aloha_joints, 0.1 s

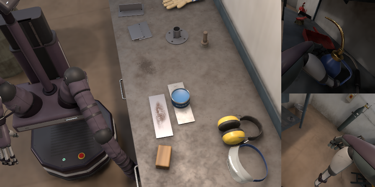R joints -38 -1 -12 107 140 -52 -141, 483 -69 959, 0 0 -100, 100 0 0, 114, tips 15 -24 137, 21 109 141, 4 109 141, -13 110 136, -28 111 118. L joints 21 105 -41 49 122 -65 46, 388 613 317, 19 90 -39, 97 -24 -7, 94, tips 15 11 140, 21 -97 141, 4 -97 140, -13 -96 136, -27 -97 122. Torso joints 303. Camera 1244 515 2213, -59 1 -81, 17 98 -11
[0.369, 1.832, -0.719, 0.851, 2.138, -1.132, 0.795, 0.82, 0.015, 0.011, 0.140, 0.021, -0.097, 0.141, 0.004, -0.097, 0.140, -0.013, -0.096, 0.136, -0.027, -0.097, 0.122, -0.660, -0.011, -0.203, 1.864, 2.436, -0.913, -2.467, 1.00, 0.015, -0.024, 0.137, 0.021, 0.109, 0.141, 0.004, 0.109, 0.141, -0.013, 0.110, 0.136, -0.028, 0.111, 0.118, 0.303]

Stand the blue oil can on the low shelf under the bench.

[0.315, 1.828, -0.725, 0.921, 2.164, -1.121, 0.829, 1.00, 0.015, 0.025, 0.137, 0.021, -0.109, 0.141, 0.004, -0.110, 0.140, -0.013, -0.110, 0.136, -0.027, -0.108, 0.120, -0.660, -0.011, -0.203, 1.864, 2.436, -0.914, -2.468, 1.00, 0.015, -0.024, 0.137, 0.021, 0.109, 0.141, 0.004, 0.109, 0.141, -0.013, 0.110, 0.136, -0.028, 0.111, 0.118, 0.303]
